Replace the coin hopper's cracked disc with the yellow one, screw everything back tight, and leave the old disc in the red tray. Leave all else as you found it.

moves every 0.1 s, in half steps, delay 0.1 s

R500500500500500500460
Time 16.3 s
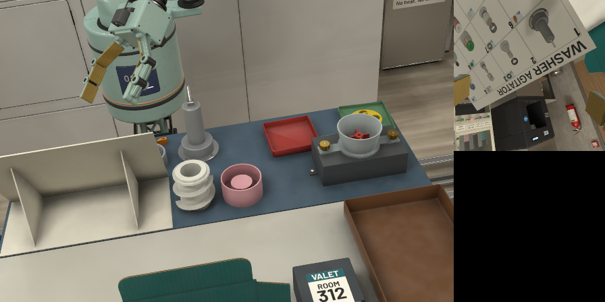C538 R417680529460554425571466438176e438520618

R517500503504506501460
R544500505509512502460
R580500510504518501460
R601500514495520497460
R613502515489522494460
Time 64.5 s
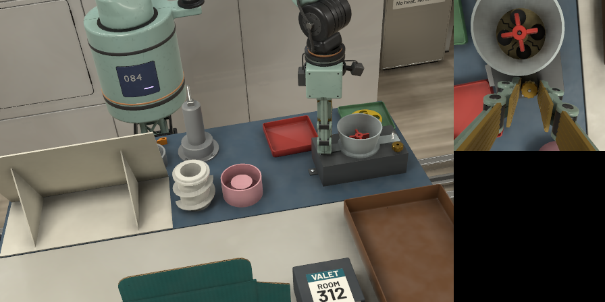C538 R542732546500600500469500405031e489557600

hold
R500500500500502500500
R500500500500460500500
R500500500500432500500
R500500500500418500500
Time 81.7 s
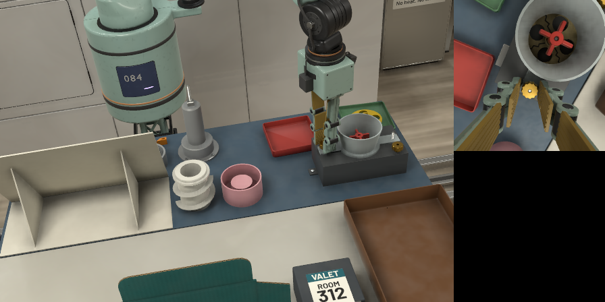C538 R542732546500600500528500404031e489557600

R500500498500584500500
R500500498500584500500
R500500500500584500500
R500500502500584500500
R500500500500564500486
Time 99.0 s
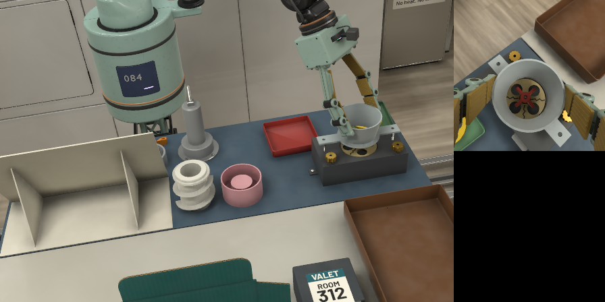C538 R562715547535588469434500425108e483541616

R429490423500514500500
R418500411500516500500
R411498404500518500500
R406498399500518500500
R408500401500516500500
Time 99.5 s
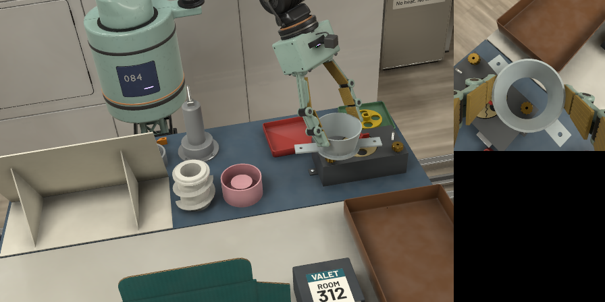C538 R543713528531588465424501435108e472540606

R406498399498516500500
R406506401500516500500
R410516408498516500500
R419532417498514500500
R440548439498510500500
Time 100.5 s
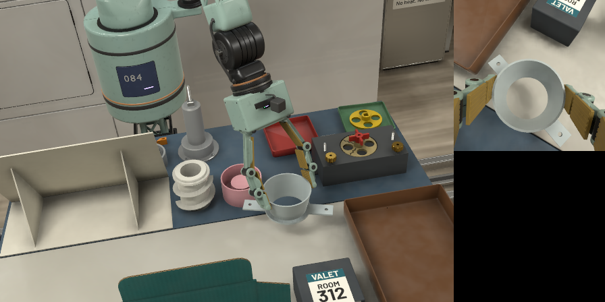C538 R514731497524588459414500449108e464556582

R503562504
R500542502
R500524500
R502508500500500500521
hold
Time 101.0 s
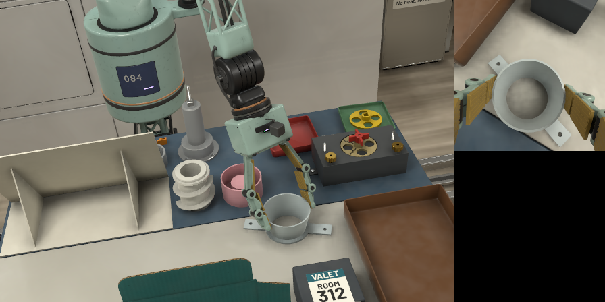C538 R514743497524588459414500449108e467563577

R500502502
hold
hold
hold
hold
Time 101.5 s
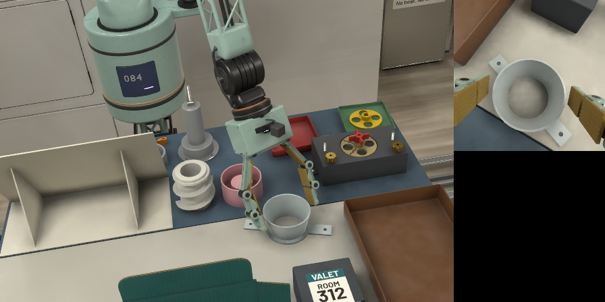C538 R514743497524588459414500450130e467563577

hold
R500474500
R500444500
R505410505504504499500
R511400512507512496500
R526410525515524493500
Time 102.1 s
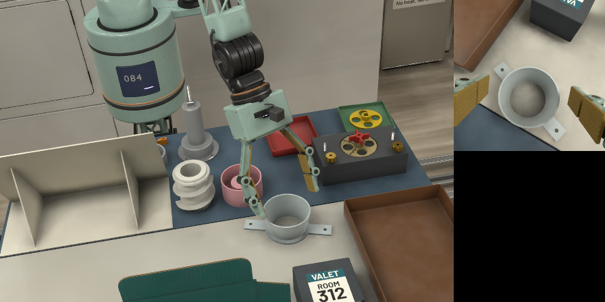C538 R515728498524589460412502453130e463552585

R537434539520536488460
R546466546524544487460
R547484550526548486460
R550494553526550488460
R554500554526552488460
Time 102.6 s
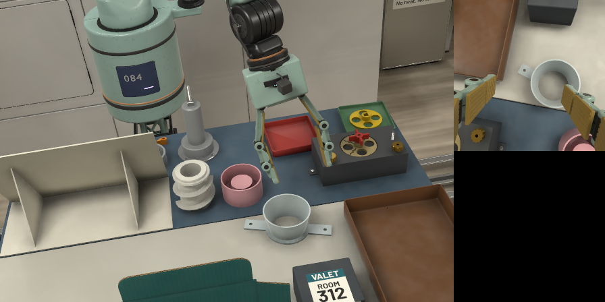C538 R525718509520593469402519492095e467546595

R554500556527554490467
R552502555527554490500
R552502555525554493500
R553500557524556495500
R553500557522556496500
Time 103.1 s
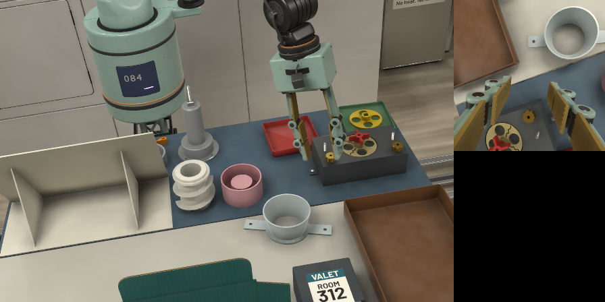C538 R539718524514597481413521544062e476548600

R552502555522556498500
R550502555520556500500
R552502555519556502500
R551500557517558503500
R552500555517558503500
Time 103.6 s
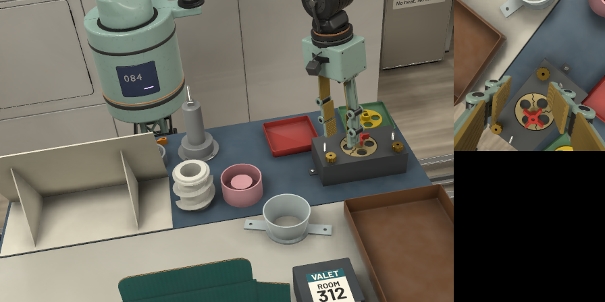C538 R553718538507599492447511584062e487552605

R549506551515556505500
R545514548513550505500
R534532536509538504500
R521544524505524503500
R510556510502512502500
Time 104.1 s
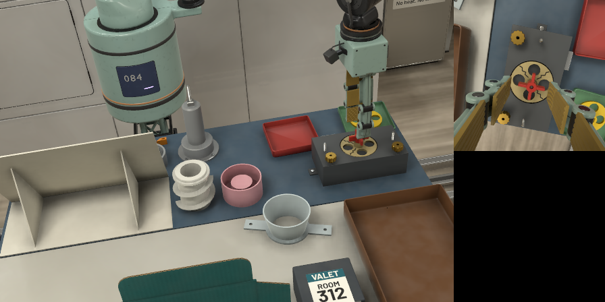C538 R563724548500600499484501599062e497559606

R505554503502504500500
R500534502
R500516500
hold
hold
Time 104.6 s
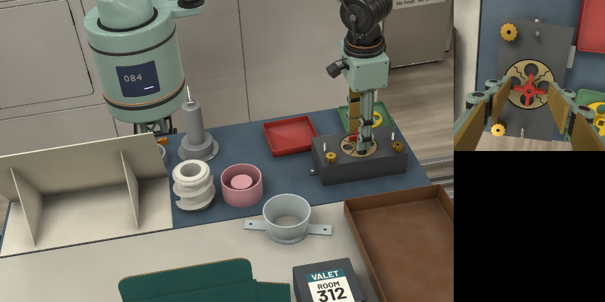C538 R563731549500600500486500599062e500564604

R498500500500500500480
R498498500500498500500
R500500500500484500500
R500500500500468500500
R500500500500444500500
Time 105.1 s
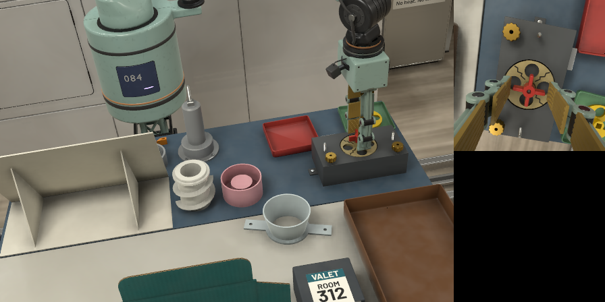C538 R563731549500600500475500597062e500564604

R500500500500428500500
R500500500500418500500
R500500500500416500500
R498500502500416500500
R498500502500418500500
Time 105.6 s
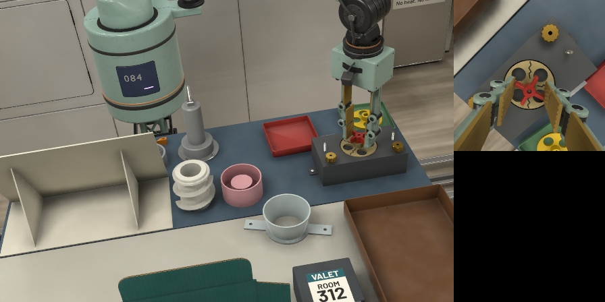C538 R563731549500600500418500557049e500563604

R498500502500418500490
R498500502500416500500
R498500502500416500500
R498500502500418500500
R498500502500418500500
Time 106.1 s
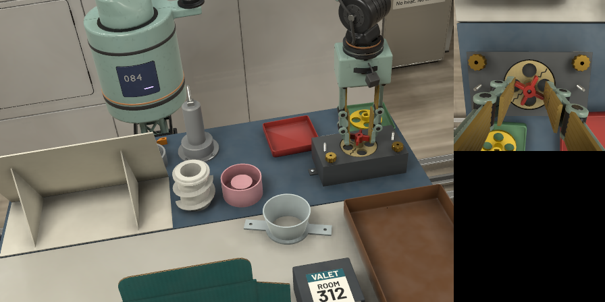C538 R563731549500600500401500485049e500563604

R498500502500416500500
R498500502500416500500
R498500502500416500500
R498500502500418500500
R498500502500416502500
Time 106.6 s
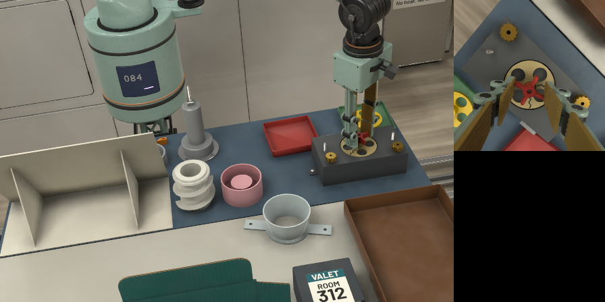C538 R563731549500600500438500421049e500563604

R498500502500416502500
R498500500500416500500
R498500500500416500500
R498500500500414500500
R498500500500412502500
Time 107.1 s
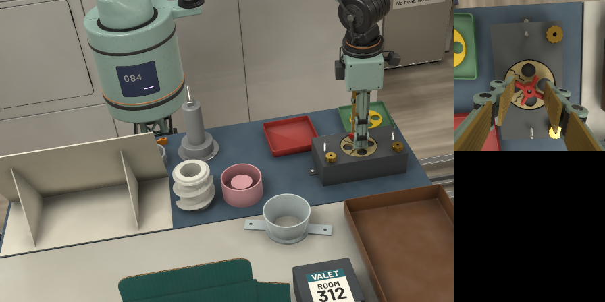C538 R563731549501600500510500401049e500563604

R498500500500414502500
R498500500498414500500
R498500500500416500500
R498500500500416500500
R498500500498416500500
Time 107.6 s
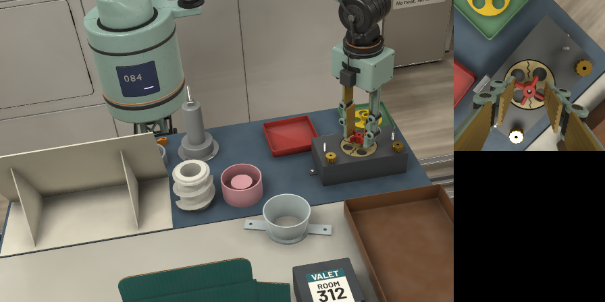C538 R563731549500600500577500436049e500563604

R498500500498416500500
R498500500498418500500
R498500500500418500500
R498500500500416500500
R498500500500416500500
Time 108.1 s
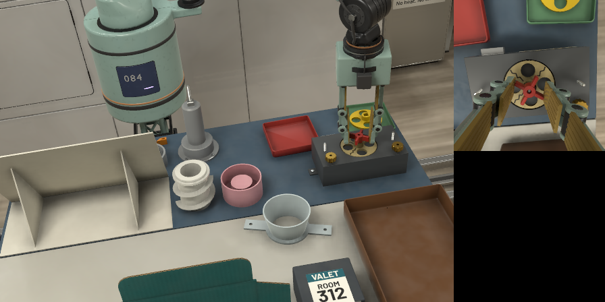C538 R563731549500600500600500506049e500563604

R498500500500418500500
R498500500500418500500
R498500500500438500500
R498500500500470500500
hold
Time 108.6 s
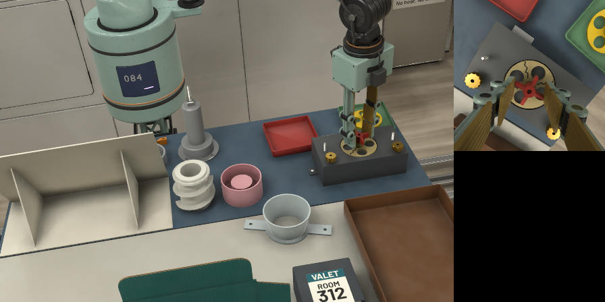C538 R563731549500600500580500560049e500563604

hold
R500500500500500500511
hold
hold
hold
R500500500500510500500
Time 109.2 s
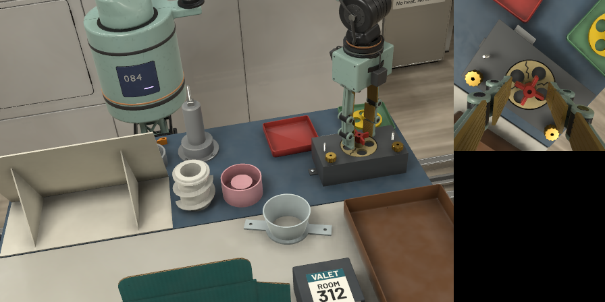C538 R563731549500600500580500561060e500563604

R500500500500540500500
R500500500500568500500
R500500500500584500500
R500500500500586500500
R500500500500586500500
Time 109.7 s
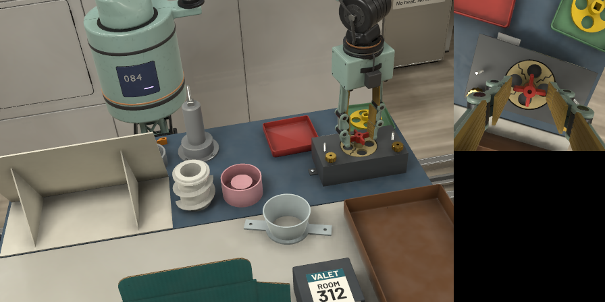C538 R563731549500600500599500516060e500563604

R500500500500586500500
R500500500500586500500
R500500500500586500500
R500500500500586500500
R500500500500586500500
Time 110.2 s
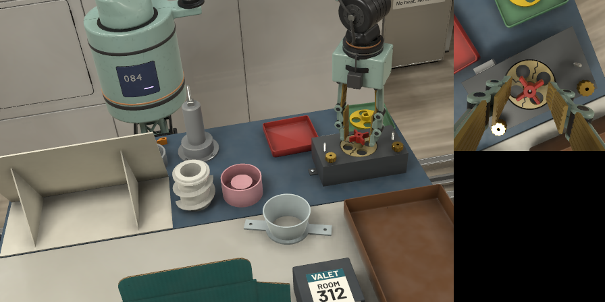C538 R563731549500600500581500442060e500563604

R500500500500586500500
R500500500500584500500
R500500500500586500500
R500500500500586500500
R500500500500586500500
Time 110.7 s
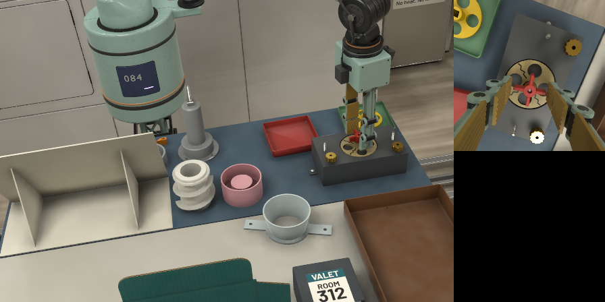C538 R563731549500600500517500401060e500563604

R500500500500586500500
R500500500500586500500
R500500500500584500500
R500500500500584500500
R500500500500586500500
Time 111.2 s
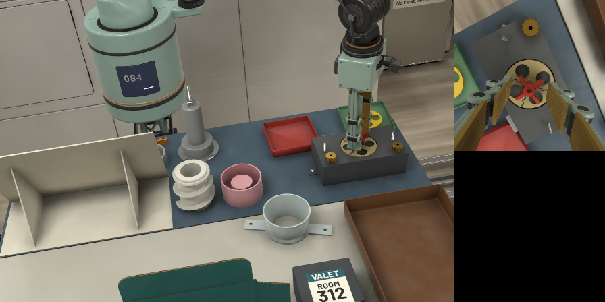C538 R563731549500600500443500418060e500563604

R500500500502586500500
R500500500502586500500
R500500500500586500500
R500500500500586500500
R500500500500586500500
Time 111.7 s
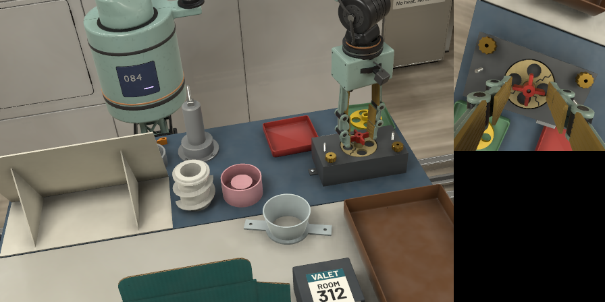C538 R563731549500600500402500482060e500563604

R500500500500584500500
R500500502500584500500
R500500500500586500500
R500500500500586500500
R500500500500574500500
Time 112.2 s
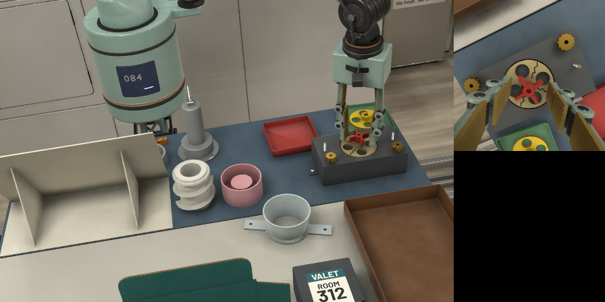C538 R563731549500600500417500556060e500563604

R500500500500552500500
R500500500500528500482
hold
hold
hold
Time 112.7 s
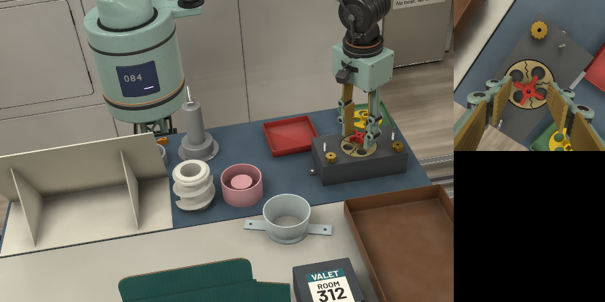C538 R563731549500600500440500580053e500563604

hold
hold
R498500500500492500500
R498500500500478500490
R498500502500458500500
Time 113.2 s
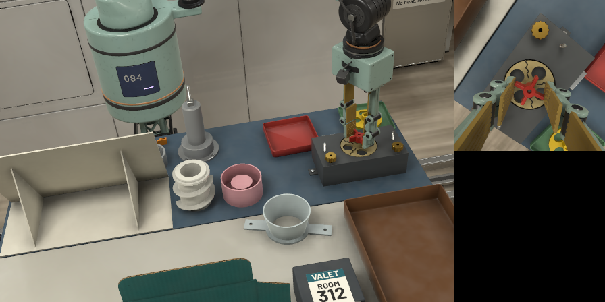C538 R563731549500600500437500578049e500563604

R498500502500436500500
R498500502500420500500
R498500500500414500500
R498500500500414500500
R498500502500414500500
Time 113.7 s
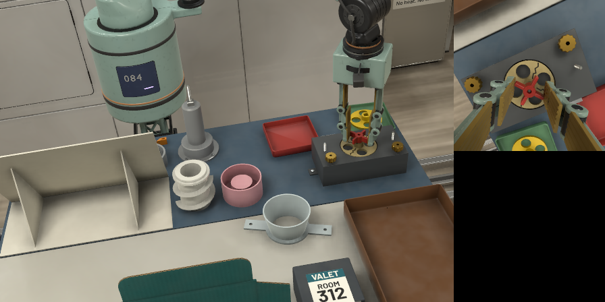C538 R563731549500600500404500526049e500563604

R498500502500412500500
R498500502500412500500
R498500500500414500500
R498500500500414500500
R498500502500414500500
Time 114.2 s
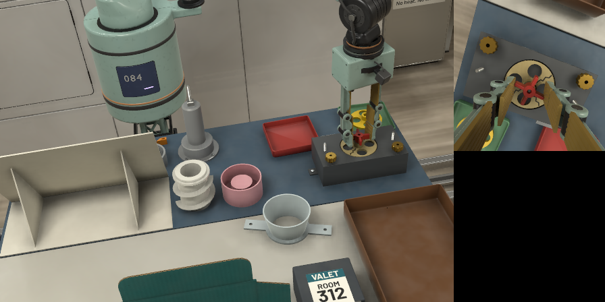C538 R563731549500600500412500452049e500564604

R498500502500414500500
R498500502500412500500
R498500500500412500500
R498500500500414500500
R498500500500414500500
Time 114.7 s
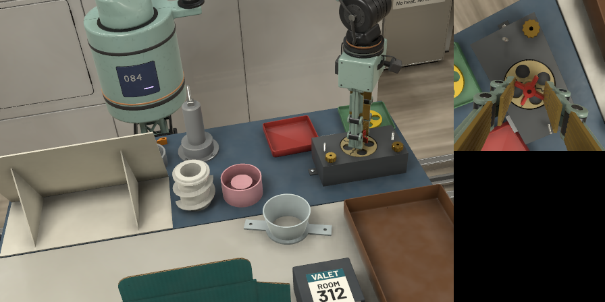C538 R563731549500600500471500404049e500563604

R498500500500414500500
R498500500500414500500
R498500500500414500500
R498500500500412500500
R498500500500412500500
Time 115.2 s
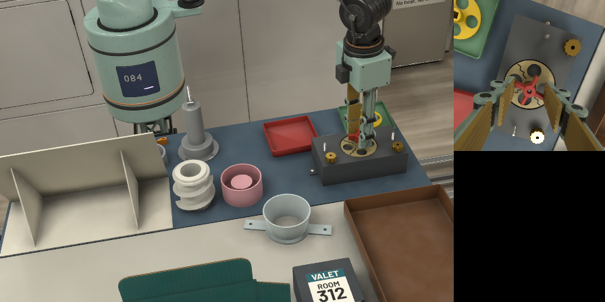C538 R563731549500600500545500411049e500563604

R498500500500414500500
R498500500500414500500
R498500500500414500500
R498500500500414500500
R498500500500412500500
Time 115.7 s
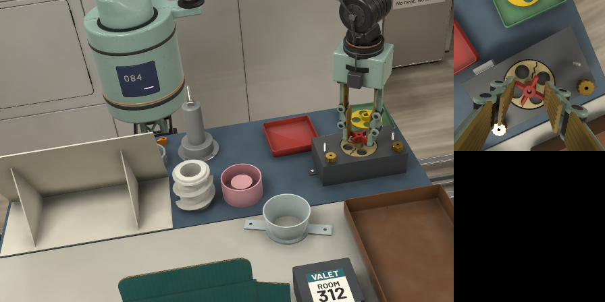C538 R563731549500600500595500468049e500563604

R498500500500412500500
R498500500500414500500
R498500500500414500500
R498500500500414500500
R498500500500438500500
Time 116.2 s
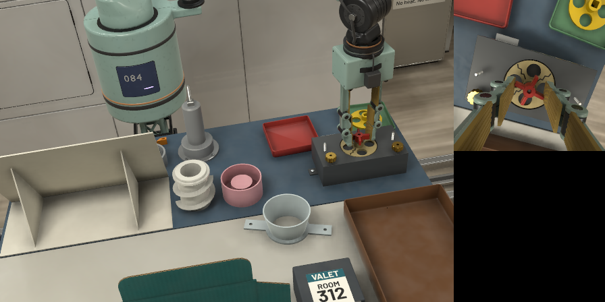C538 R563731549500600500590500543049e500563604

R498500500500472500500
R498500500500492500500
hold
R498500500500498500511
hold
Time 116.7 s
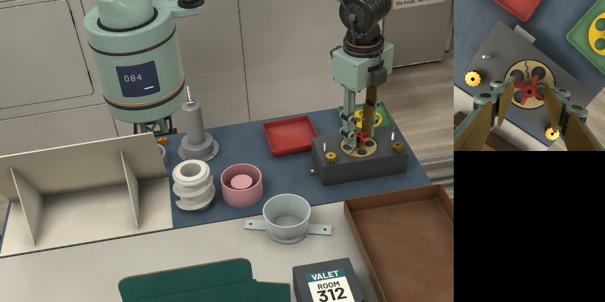C538 R563731549500600500580500560049e500563604

R498500500500500500500
hold
hold
R502500500500524500500
R500500500500558500500
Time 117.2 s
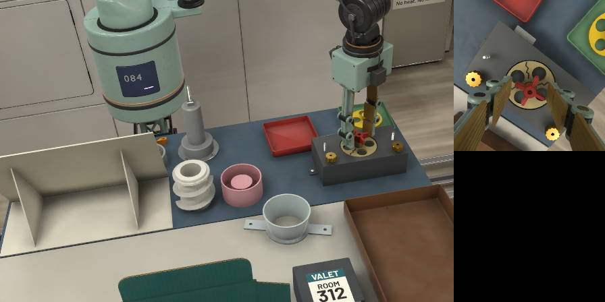C538 R563731549500600500581500559060e500563604

R500500500500580500500
R500500500500586500500
R500500500500586500500
R500500500500586500500
R500500500500586500500
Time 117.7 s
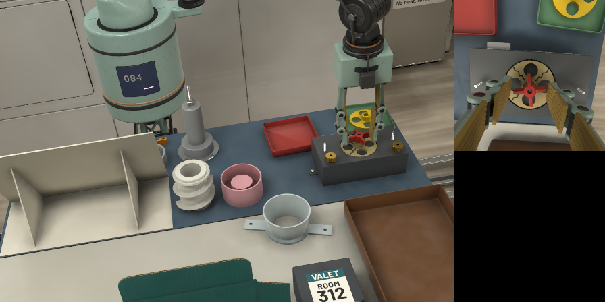C538 R563731549500600500600500491060e500563604

R500500500500586500500
R500500500500586500500
R500500500500586500500
R500500500500586500500
R500500500500586500500
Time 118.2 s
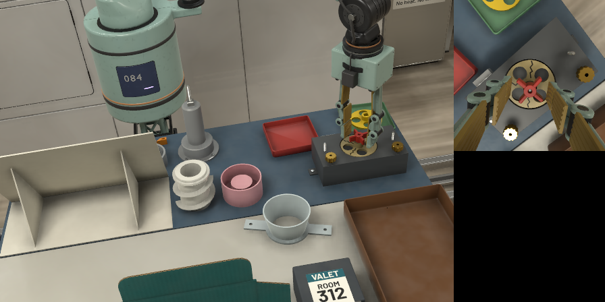C538 R563731549500600500564500423060e500563604

R500500500500586500500
R500500500500586500500
R500500500500584500500
R500500500500584500500
R500500500500586500500
